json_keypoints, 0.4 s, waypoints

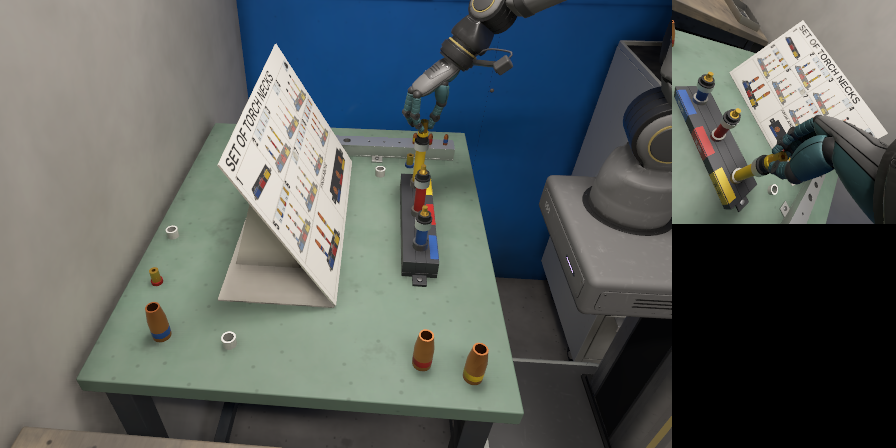R 419 -93 171, -1 0 -100, 94 33 -1, 7, tips 13 30 104, 20 49 105, 5 49 105. Base. Camera 515 743 627, 6 -76 -64, -100 -8 0
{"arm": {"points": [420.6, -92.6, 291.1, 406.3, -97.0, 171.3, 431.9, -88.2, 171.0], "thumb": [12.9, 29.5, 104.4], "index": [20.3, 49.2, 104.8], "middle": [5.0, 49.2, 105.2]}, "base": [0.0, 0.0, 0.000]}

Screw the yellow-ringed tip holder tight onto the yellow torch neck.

{"arm": {"points": [419.6, -92.3, 292.2, 410.5, -88.1, 172.2, 429.1, -95.4, 172.2], "thumb": [15.1, 40.4, 101.2], "index": [19.1, 44.3, 103.0], "middle": [4.8, 43.0, 102.4]}, "base": [-0.1, -0.1, 0.000]}
